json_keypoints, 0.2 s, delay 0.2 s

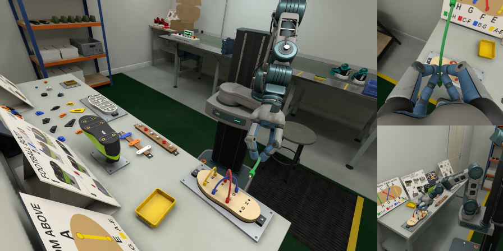R 503 265 201, 62 16 -77, -34 -82 -45, 11, tips 0 -14 157, 15 0 157, 0 15 157, -15 0 157. Base. Camera 1019 306 609, -71 -42 -57, -55 83 7
{"arm": {"points": [428.1, 245.2, 292.7, 507.9, 277.5, 207.8, 497.6, 252.3, 194.0], "thumb": [0.0, -14.4, 157.1], "index": [14.9, 0.0, 157.0], "middle": [0.0, 15.1, 156.9], "ring": [-15.0, 0.0, 156.6]}, "base": [0.0, 0.0, 0.000]}

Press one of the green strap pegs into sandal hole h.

{"arm": {"points": [426.3, 242.8, 293.5, 504.5, 270.9, 206.4, 497.7, 254.5, 197.2], "thumb": [0.0, -11.2, 155.3], "index": [9.2, 0.0, 154.5], "middle": [0.0, 9.6, 154.7], "ring": [-10.2, 0.0, 154.3]}, "base": [0.6, 0.0, 0.004]}
